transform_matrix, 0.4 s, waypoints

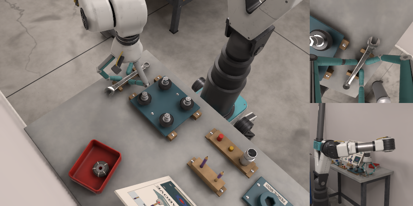R 439 -111 -13, 3 -5 -100, 8 -100 5, 25, tips 0 -18 168, 16 9 167, -16 10 168. Camera 720 312 705, -36 -37 -86, -77 63 6
matrix: 0.997 0.077 0.027 0.439 0.078 -0.996 -0.046 -0.111 0.023 0.048 -0.999 -0.013; gripper: 0.025; thumb: 0.000 -0.018 0.168; index: 0.016 0.009 0.167; middle: -0.016 0.010 0.168

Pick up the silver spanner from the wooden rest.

gripper: 0.016; thumb: 0.000 -0.016 0.167; index: 0.010 0.006 0.168; middle: -0.013 0.008 0.168
